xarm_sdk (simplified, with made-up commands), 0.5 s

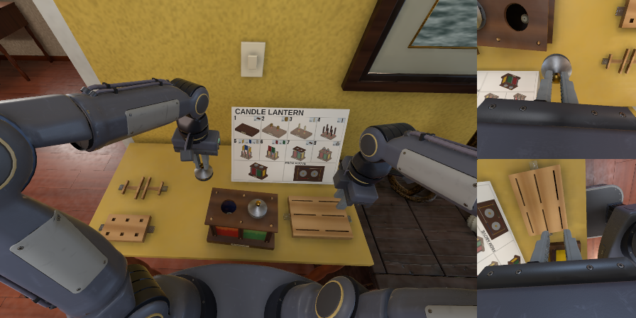R 319 -255 1029, 0 0 -100, -100 7 0, 22. L 403 126 1051, 0 0 -100, 7 100 0, 13. Base. Camera 48 3 1528, 62 3 -78, 5 -100 0
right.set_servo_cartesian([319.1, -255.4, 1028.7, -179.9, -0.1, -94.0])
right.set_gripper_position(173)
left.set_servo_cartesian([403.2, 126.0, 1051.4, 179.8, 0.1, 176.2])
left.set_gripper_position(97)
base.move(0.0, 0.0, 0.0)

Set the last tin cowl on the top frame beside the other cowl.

right.set_servo_cartesian([318.9, -255.6, 1028.7, -179.9, -0.1, -94.0])
left.set_servo_cartesian([328.9, 53.6, 1052.2, 180.0, 0.0, 176.2])
left.set_gripper_position(0)
base.move(0.1, 0.0, 0.0)
